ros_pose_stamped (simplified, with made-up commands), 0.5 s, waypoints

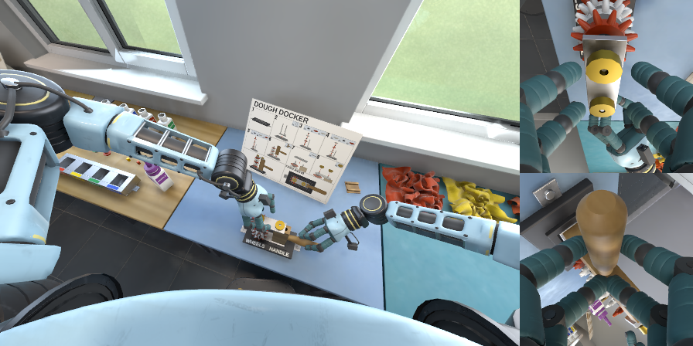R 289 -134 100, -27 78 -57, -74 21 64, 20, tips 18 -20 131, 19 16 131, -19 6 130, -19 -5 131. L 320 4 191, -8 -34 -94, 97 -24 1, 36, tips 19 26 131, 19 -26 131, -19 -25 131, -19 25 131. Base. Camera 125 4 704, 56 4 -83, 6 -100 0
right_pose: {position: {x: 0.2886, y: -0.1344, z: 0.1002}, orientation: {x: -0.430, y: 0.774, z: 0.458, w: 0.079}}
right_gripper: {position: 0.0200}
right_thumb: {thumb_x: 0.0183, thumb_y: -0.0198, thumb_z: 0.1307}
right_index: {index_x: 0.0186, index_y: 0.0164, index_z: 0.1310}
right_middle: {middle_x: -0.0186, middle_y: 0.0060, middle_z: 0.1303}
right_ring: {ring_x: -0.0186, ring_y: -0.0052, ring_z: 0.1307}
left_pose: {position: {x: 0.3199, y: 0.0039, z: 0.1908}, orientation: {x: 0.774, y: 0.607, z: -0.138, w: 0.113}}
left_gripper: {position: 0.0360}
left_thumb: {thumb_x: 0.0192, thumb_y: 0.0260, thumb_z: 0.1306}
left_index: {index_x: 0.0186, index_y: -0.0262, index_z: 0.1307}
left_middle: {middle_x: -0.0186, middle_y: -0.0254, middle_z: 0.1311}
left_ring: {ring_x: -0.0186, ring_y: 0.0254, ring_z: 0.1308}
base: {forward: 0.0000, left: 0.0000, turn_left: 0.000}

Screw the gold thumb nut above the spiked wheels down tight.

right_pose: {position: {x: 0.2885, y: -0.1347, z: 0.1001}, orientation: {x: -0.430, y: 0.774, z: 0.458, w: 0.080}}
right_gripper: {position: 0.0050}
right_thumb: {thumb_x: 0.0184, thumb_y: -0.0112, thumb_z: 0.1286}
right_index: {index_x: 0.0176, index_y: 0.0025, index_z: 0.1260}
right_middle: {middle_x: -0.0186, middle_y: -0.0059, middle_z: 0.1246}
right_ring: {ring_x: -0.0186, ring_y: 0.0064, ring_z: 0.1248}
left_pose: {position: {x: 0.3331, y: 0.0074, z: 0.1852}, orientation: {x: 0.366, y: 0.913, z: -0.065, w: 0.171}}
left_gripper: {position: 0.0217}
left_thumb: {thumb_x: 0.0185, thumb_y: 0.0176, thumb_z: 0.1306}
left_index: {index_x: 0.0186, index_y: -0.0184, index_z: 0.1308}
left_middle: {middle_x: -0.0186, middle_y: -0.0174, middle_z: 0.1311}
left_ring: {ring_x: -0.0186, ring_y: 0.0190, ring_z: 0.1308}
